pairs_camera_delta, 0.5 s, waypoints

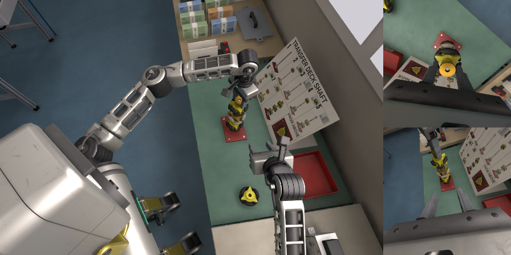R 225 62 708, -3 -38 92, 99 -13 -2, 46. L 185 -104 832, 8 44 89, -46 -78 43, 43. Base. Camera 958, -8 -44 -89

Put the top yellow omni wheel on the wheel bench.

R: position x=+0 y=+0 z=+0 | L: position x=+0 y=+0 z=+0 rotation rx=-0.8 ry=-5.2 rz=-10.2 grip=-18
